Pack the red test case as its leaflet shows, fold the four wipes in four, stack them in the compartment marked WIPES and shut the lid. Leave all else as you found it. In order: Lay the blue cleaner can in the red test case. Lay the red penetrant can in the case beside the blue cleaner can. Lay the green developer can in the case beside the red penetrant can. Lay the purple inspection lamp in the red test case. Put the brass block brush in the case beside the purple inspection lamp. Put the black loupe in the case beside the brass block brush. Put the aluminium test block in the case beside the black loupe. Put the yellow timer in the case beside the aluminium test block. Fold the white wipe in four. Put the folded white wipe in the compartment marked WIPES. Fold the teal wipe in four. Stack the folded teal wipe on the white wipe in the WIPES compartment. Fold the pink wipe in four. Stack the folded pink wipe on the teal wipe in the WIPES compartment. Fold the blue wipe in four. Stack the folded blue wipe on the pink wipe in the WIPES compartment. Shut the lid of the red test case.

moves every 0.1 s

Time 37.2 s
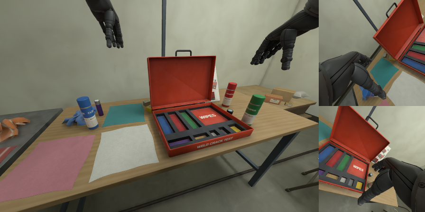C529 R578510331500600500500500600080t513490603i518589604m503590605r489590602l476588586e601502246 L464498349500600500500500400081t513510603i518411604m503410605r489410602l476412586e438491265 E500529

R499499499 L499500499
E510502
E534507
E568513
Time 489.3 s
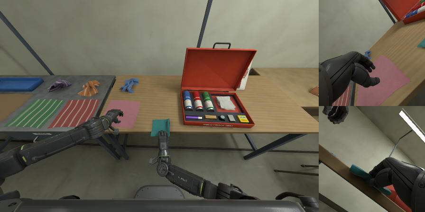C549 R501657329495542591498409542001t513531606i518545606m503543608r489541603l477540592e564627246 L441633341506594534484534408024t513479605i518442605m503443605r490442602l477440592e379581256 E500549

R501493500
R501489501499500500500
R503485503497500500500
R504480505495500500500r500499500
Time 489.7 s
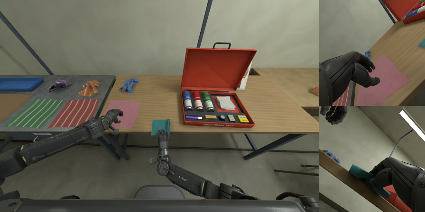C549 R501654329495543590498410543000t513531606i519545606m503543608r490539602l477540592e565627246 L441633341506594534484534408024t513479605i518442605m503443605r490442602l477440592e379581255 E500549

R506477507493501500500
R507475509492501500500
R508474510491501500500
R509473511491500500500
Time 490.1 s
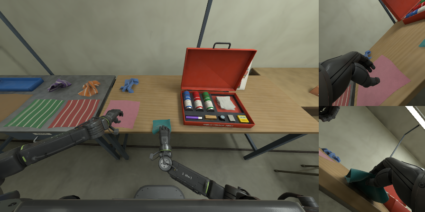C549 R503648331496550586498413550000t513531606i519545606m503543608r490539603l477540592e569627244 L441633341506594534484534408024t513479605i518442605m503443605r490442602l477440592e379581255 E500549

R509473511491500500500
R509472511491500499500
R511473511491501499500
R514473512491501500500
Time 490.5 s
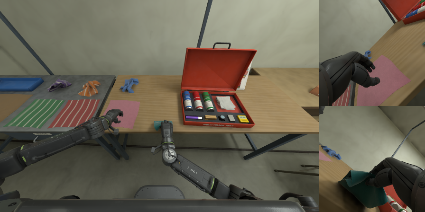C549 R506638336497561580498420560000t513531606i519545606m503543608r490539603l477540592e571626244 L441633341506594534484534408024t513479605i518442605m503443605r490442602l477440592e379581255 E500549

R518475511492501500500
R521476511493501500500
R524477511494501500500
R527477511494501500500
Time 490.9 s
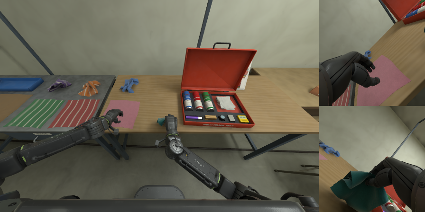C549 R512631339498567574498426567000t513531606i519545606m503543608r490539603l477540592e575625246 L441633341506594534484534408024t513479605i518442605m503443605r490442602l477440592e379581255 E500549

R528477511494502500500e521490514
R529477511493502500500
R528478510493502500500
R526479510494501500500
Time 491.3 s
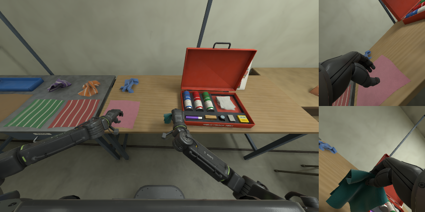C549 R521624343499573568500432573000t513531606i519545606m503543608r490539603l477540592e582621251 L440633341506594534483534408024t513479605i518442605m503443605r490442602l477440592e379581255 E500549

R522482508495501499500
R518485507496501500500
R512491504
hold
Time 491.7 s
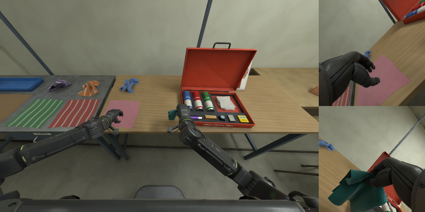C549 R527619346500576565500435576000t513531606i519545606m503543608r490539603l477540592e586618254 L440633341506594534483534408024t513479605i518442605m503443605r490442602l477440592e379581255 E500549

hold
R501499499
hold
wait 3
R508498498
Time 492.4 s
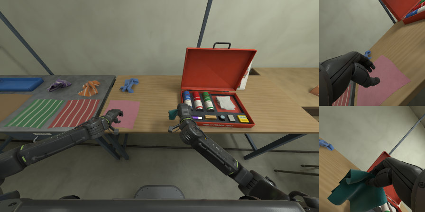C549 R528618346500576564500436576000t513531606i519545606m503543608r490539603l477540592e586618254 L440633341506594534484534408024t513479605i518442605m503443605r490442602l477440592e379581255 E500549

R516496497499500500500
R526494496498500500500
R534493495497501500500
R542492495497501500500e536478491
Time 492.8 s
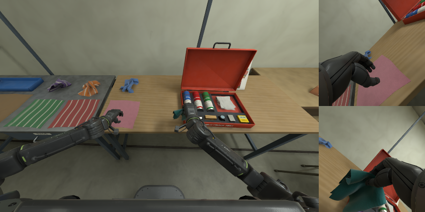C549 R536617345500578563501437578000t513531606i519545606m503543608r490539602l477540592e592615252 L440633341506594534483534408024t513479605i518442605m503443605r490442602l477440592e379581255 E500549

R548490494497501500500e541472489
R552490494497501500500e544466486
R553489493496501500500
R552489493496502500500
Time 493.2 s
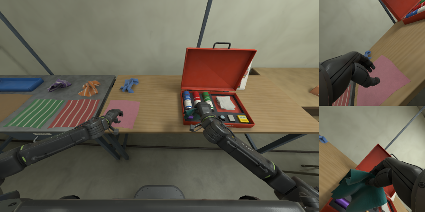C549 R551614343500580560502440580000t513531606i519545606m503543608r490539602l477540592e606605247 L440633341506594534483534408024t513479605i518442605m503443605r490442602l477440592e379581255 E500549

R552490492496502500500
R551491491
R552492490497501499500e536445480
R551494488496501499500
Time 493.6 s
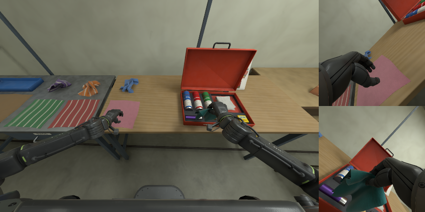C549 R570611340501583556503443582000t513531606i519545606m503543608r490539602l477540592e618590241 L440633341506594534483534408024t513479605i518442605m503443605r490442602l477440592e379581255 E500549

R550495487
R545497486497501500500
R539498487497501500500e516444486
R534498488497500500500e507471479
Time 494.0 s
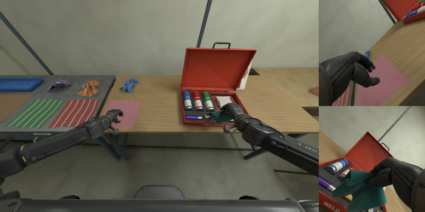C549 R585611336502585553504447584000t513531606i519545606m503543608r490539602l477540592e627569235 L440633341506594534483534408024t513479605i518442605m503443605r490442602l477440592e379581255 E500549

R537499486497500500500e499497466
R544499484497501500500e495510457
R550499482497501499500e492512456
R551498482497501499500e492509460
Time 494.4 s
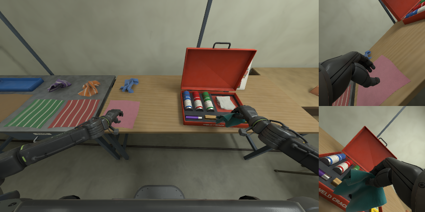C549 R599611331501587550504450587000t513531606i519545606m503543608r490539602l477540592e626569223 L440633341506594534483534408024t513479605i518442605m503443605r490442602l477440592e379581256 E500549

R548498483e492505468
R544498485498501500500e494500475
R536498487e496496482
R528498490498501500500e497498488
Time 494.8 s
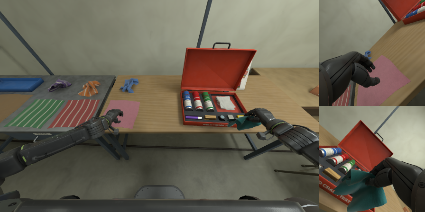C549 R612611327502588548504452588000t513531606i519545606m503543608r490539602l477540592e624570214 L440633341506594534483534408024t513479605i518442605m503443605r490442602l477440592e379581256 E500549

R517499493e498500493
Re499500497
hold
hold
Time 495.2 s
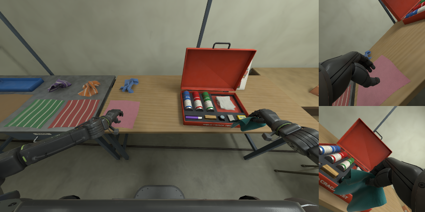C549 R616611326502588547505453588000t513531606i519545606m503543608r490539602l477540592e624569212 L440633341506594534483534408024t513479605i518442605m503443605r490442602l477440592e379581256 E500549

hold
R500499499
hold
hold
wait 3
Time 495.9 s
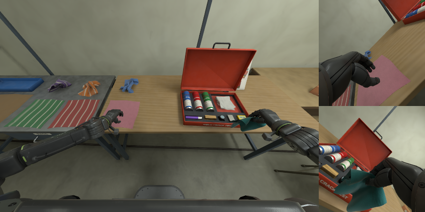C549 R616611326502588547505453588000t513531606i519545606m503543608r490539602l477540592e624569212 L440633341506594534483534408024t513479605i518442605m503443605r490442602l477440592e379581256 E500549

B503499500
B513496500
B527491500
B540487500
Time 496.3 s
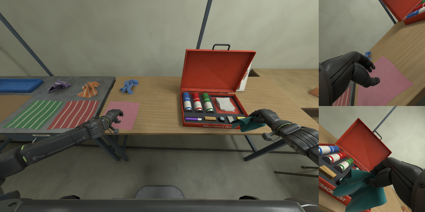C549 R616610327502588547505452588000t513531606i519545606m503543608r490539602l477540592e624570215 L441633342506594534484535408024t513479605i518442605m503443605r490442602l477440592e380582258 E500549

B548484500
B552483500
B552484501
B547485501
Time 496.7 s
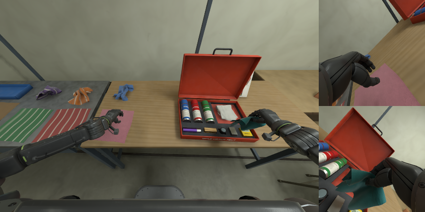C549 R616611326502588547505453588000t513531606i519545606m503543608r490539602l477540592e624569214 L440633341506594534483534407024t513479605i518442605m503443605r490442602l477440592e379581258 E500549

B537488500
B523492500
B510497500
hold
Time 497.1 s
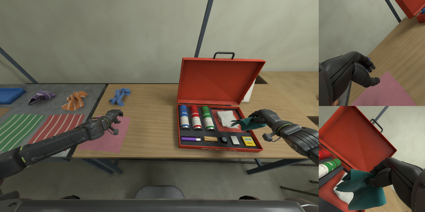C549 R615611325502589546505453588000t513531606i519545606m503543608r490539602l477540592e623569209 L440633339506594533483534407024t513479605i518442605m503443605r490442602l477440592e378581253 E500549

hold
hold
hold
hold
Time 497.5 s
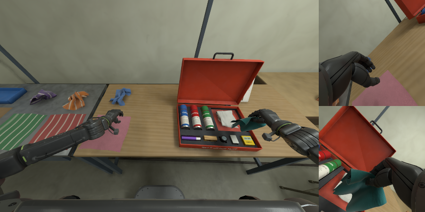C549 R616611326502588547505453588000t513531606i519545606m503543608r490539602l477540592e624569213 L440633341506594534483534408024t513479605i518442605m503443605r490442602l477440592e379581256 E500549

hold
hold
hold
hold
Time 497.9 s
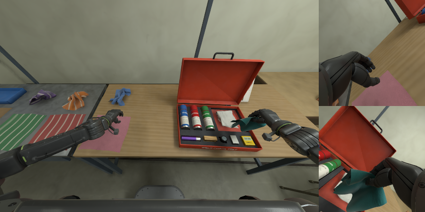C549 R616611326502588547505453588000t513531606i519545606m503543608r490539602l477540592e624569212 L440633341506594534483534408024t513479605i518442605m503443605r490442602l477440592e379581256 E500549

hold
hold
hold
hold
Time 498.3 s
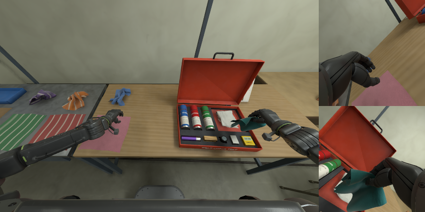C549 R616611326502588547505453588000t513531606i519545606m503543608r490539602l477540592e624569212 L440633341506594534483534408024t513479605i518442605m503443605r490442602l477440592e379581256 E500549

hold
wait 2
Re497509499
Re494519497
Re490528496
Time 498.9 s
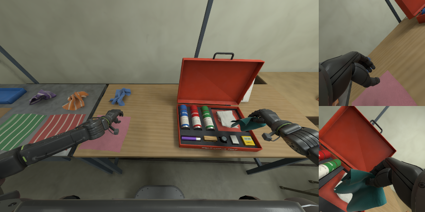C549 R616611326502588547505453588000t513531606i519545606m503543608r490539602l477540592e623572211 L440633341506594534483534408024t513479605i518442605m503443605r490442602l477440592e379581256 E500549

Re488533496
R499501500e489528499
R499505500498500500500e494518502
R500510501496500500500
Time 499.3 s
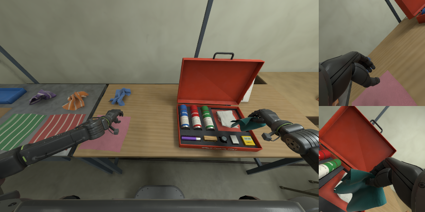C549 R616611326502588547505453588000t513531606i519545606m503543608r490539602l477540592e619581211 L440633341506594534483534408024t513479605i518442605m503443605r490442602l477440592e379581256 E500549

R501515501495500500500
R501518502494500500500
R501520502493500500500
R501520503493500500500
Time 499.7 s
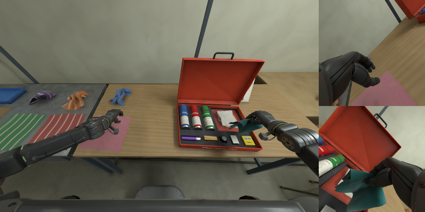C549 R616617327502591540505459591000t513531606i519545606m503543608r490539602l477540592e620580213 L440633341506594534483534408024t513479605i518442605m503443605r490442602l477440592e379581256 E500549

R501519505493500500500
R501517508493500500500
R500514511493500500500
R500511514493500501500
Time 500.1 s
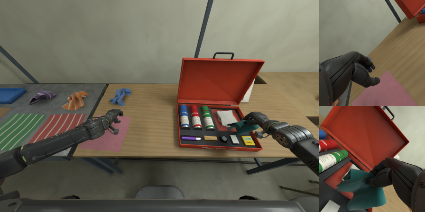C549 R616623329502594533505467594000t513531606i519545606m503543608r490539602l477540592e623578219 L440633341506594534483534408024t513479605i518442605m503443605r490442602l477440592e379581256 E500549

R500510517493500500500
R501509518493500500500
R501508518493500500500
R501508517493500500500
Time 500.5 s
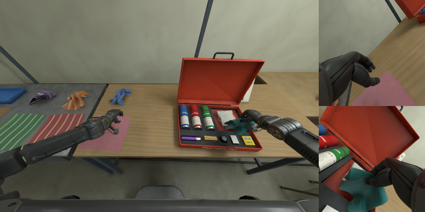C549 R616627335501597525505475597000t513531606i519545606m503543608r490539602l477540592e626573229 L440633341506594534483534408024t513479605i518442605m503443605r490442602l477440592e379581255 E500549

R502508517493501500500
R503508517493501500500
R502508517494501500500
R500509517494500500500
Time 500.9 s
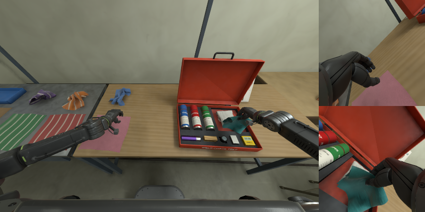C549 R617630340501598517506483598000t513531606i519545606m503543608r490539602l477540592e626572238 L440633341506594534483534408024t513479605i518442605m503443605r490442602l477440592e379581255 E500549

R499509517494500500500
R499510517494499501500
R499510517494500501500
R500510517494500500500
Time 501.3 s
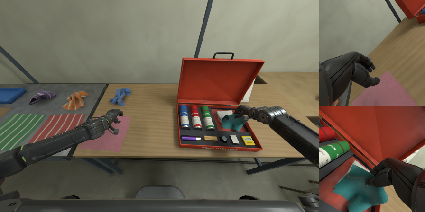C549 R617634346500599510505490599000t513531606i519545606m503543608r490539602l477540592e623580245 L440633341506594534483534408024t513479605i518442605m503443605r490442602l477440592e379581255 E500549

R500510517494500500500
R500510516493500500500
R500510515493500500500
R500511514493500500500
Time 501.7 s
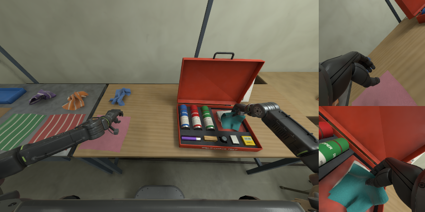C549 R618637351500600503506497600000t513531606i519545606m503543608r490539602l477540592e618586253 L440633341506594534483534408024t513479605i518442605m503443605r490442602l477440592e379581255 E500549

R499511513494500500500
R499511513494500500500
R500511512494500500500
R500511512493500500500
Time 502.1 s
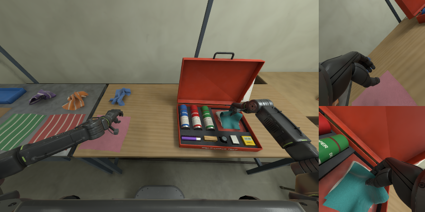C549 R618641356500600495505505600000t513531606i519545606m503543608r490539602l477540592e614589260 L440633340506594534483534408024t513479605i518442605m503443605r490442602l477440592e379581255 E500549

R500511512493500500500
R500511512493500500500
R500511512494500500500
R499509511495500500500
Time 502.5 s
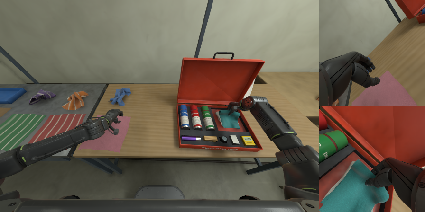C549 R618645360499599487505513599000t513531606i519545606m503543608r490539602l477540592e609590269 L440633340506594534483534408024t513479605i518442605m503443605r490442602l477440592e379581255 E500549

R499507508496500500500
R499504505497500500500
hold
hold
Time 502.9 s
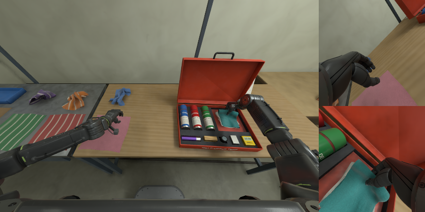C549 R618647362499599483505517598000t513531606i519545606m503543608r490539602l477540592e605590274 L440633340506594534483534408024t513479605i518442605m503443605r490442602l477440592e379581255 E500549

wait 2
Rm500493496
Rt500509497i499499499m500501498r499507501l498507501
R500499499t500494498i499511500m500515500r499517501l497517501
Rt500485499i499518500m501520499r499522500l499523500
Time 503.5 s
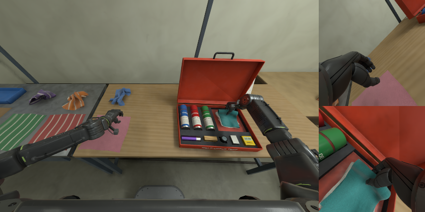C549 R618648362499599483505517598001t513532606i518546606m503545607r489542603l476544593e605590274 L440633340506594534483534408024t513479605i518442605m503443605r490442602l477440592e379581255 E500549

Rt500481499i500517499m501517499r500515500l501516499
Rt500488499i500510499r501508499l501509499
Rt500495500m500503499r501505499l502505499
hold
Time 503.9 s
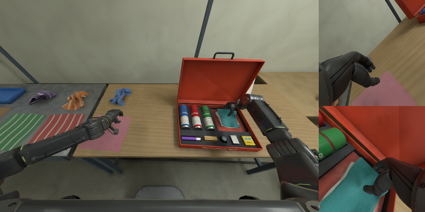C549 R618648362499599483505517598036t513515604i518564605m504563606r489562602l476564592e605590274 L440633340506594534483534408024t513479605i518442605m503443605r490442602l477440592e379581255 E500549

hold
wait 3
R500498500
R500498500502500500500
R500497500503500500500
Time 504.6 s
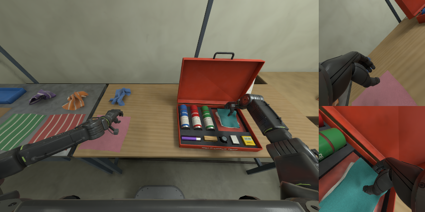C549 R618647362499599484505516599036t513515605i518564605m503564605r490564602l477566592e605590274 L440633340506594534483534408024t513479605i518442605m503443605r490442602l477440592e379581255 E500549

R500497500505500499500
R500496501506500499500
R500495502507500500500
R500493503507500500500
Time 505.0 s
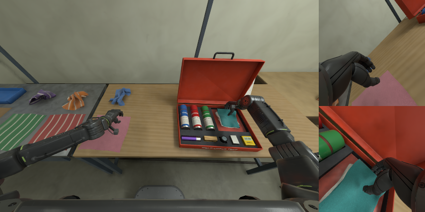C549 R618646363500600490505510599036t513515605i518564605m503564605r490564602l477566592e606591272 L440633340506594534483534408024t513479605i518442605m503443605r490442602l477440592e379581255 E500549

R500492503507500500500
R499490502506500499500
R499488502506500500500
R499487501506500500500
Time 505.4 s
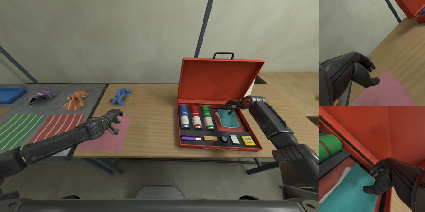C549 R618643365500600497505503600036t513515605i518564605m503564605r490564602l477566592e608591269 L440633340506594534483534408024t513479605i518442605m503443605r490442602l477440592e379581255 E500549

R500487499505500500500
R499486497504500500500
R498484495504500500500
R496481492505500500500t500505500i500497500m500497500r500497500l500496500
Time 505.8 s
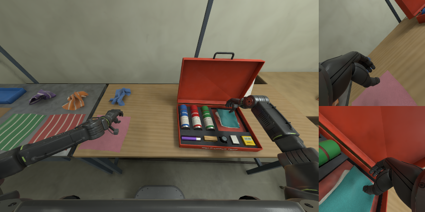C549 R618639364500600502505498600036t513515605i518564605m503563605r490564602l477566592e610590266 L440633340506594534483534408024t513479605i518442605m503443605r490442602l477440592e379581255 E500549

R493479488506500500500t500507500i500496500m500495500r500495500l500495500
R488479483506500500500i500496500m500495500r500495500l500495500
R481479477506499500500i500496500m500496500r500496500l500496500
R476480472506498500500t500502499i500499500m500499500
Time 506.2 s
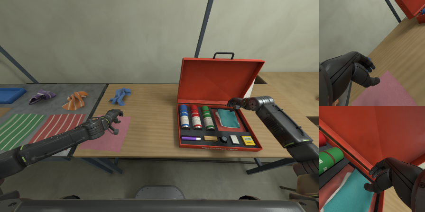C549 R613632359501600509505491599024t513521605i518559605m503558605r490558602l477560592e615588258 L440633340506594534483534408024t513479605i518442605m503443605r490442602l477440592e379581255 E500549

R471481468505498500500t500507498i500497499m500499499
R468482466505498500500t500501500i500501500m500499500
R467483466505498500500t500504500i500498500e516479470
R466483465505498500500t500506499i500496500m500498500e515477471
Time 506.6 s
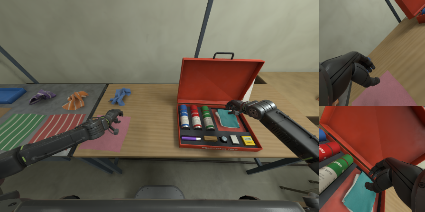C549 R604626349501599516503484599019t513526604i518557605m504557605r490557602l477559592e621584247 L440633341506594534483534408024t513479605i518442605m503443605r490442602l477440592e379581255 E500549

R466483464505498501500t500497500i500499500m500499500
R465484464505498501500
R464485465505498501500m500501500
R463486468505497500500
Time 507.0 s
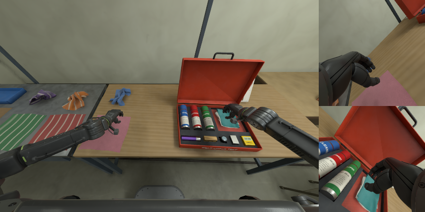C549 R594622339501598521501479598021t513523604i518557605m504556605r490557602l477559592e625576239 L440633341506594534483534408024t513479605i518442605m503443605r490442602l477440592e379581255 E500549

R461489471
R459492474502497500500
R457495477
R455498479501497500500
